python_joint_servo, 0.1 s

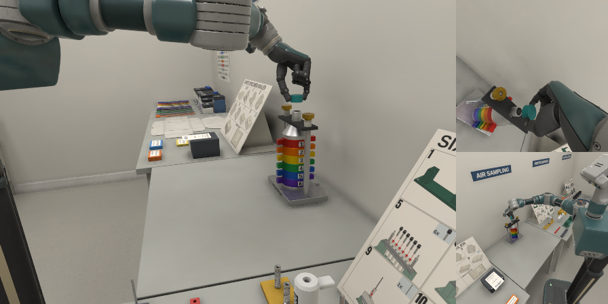R joints 78 50 -77 94 41 -95 59, 611 -305 274, -16 -30 -94, 89 -45 0, 17, tips 15 24 124, 15 67 125, 6 45 63, -10 43 56, -22 42 51. Torso joints 752. Base. Camera -11 -833 388, 56 77 -31, 80 -60 -5
arm.servo_j([1.354, 0.866, -1.345, 1.635, 0.712, -1.665, 1.032])
arm.gripper.move(0.017)
arm.move_thumb(0.015, 0.024, 0.124)
arm.move_index(0.015, 0.067, 0.125)
arm.move_middle(0.006, 0.045, 0.063)
arm.move_ring(-0.010, 0.043, 0.056)
arm.move_little(-0.022, 0.042, 0.051)
torso.move(0.752)
base.move(0.000, 0.000, 0.000)

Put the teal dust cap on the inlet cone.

arm.servo_j([1.346, 0.863, -1.347, 1.631, 0.706, -1.658, 1.037])
arm.gripper.move(0.002)
arm.move_thumb(0.016, 0.031, 0.123)
arm.move_index(0.016, 0.060, 0.124)
arm.move_middle(0.007, 0.045, 0.063)
arm.move_ring(-0.011, 0.043, 0.056)
arm.move_little(-0.021, 0.042, 0.052)
base.move(0.000, 0.000, -0.001)
